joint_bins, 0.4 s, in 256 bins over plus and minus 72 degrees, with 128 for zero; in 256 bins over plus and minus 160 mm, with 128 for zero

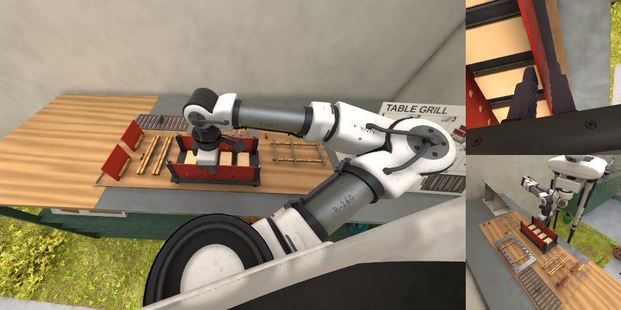R joints 82 104 -73 142 -68 89 -9, 519 -35 114, 0 0 -100, -95 32 0, 15. Torso joints 613. Base. Head -16 53. Camera 242 -21 536, 58 -17 -80, -28 -96 0

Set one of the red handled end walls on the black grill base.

119 133 139 120 140 134 123 106 128 128 128 128 128 128
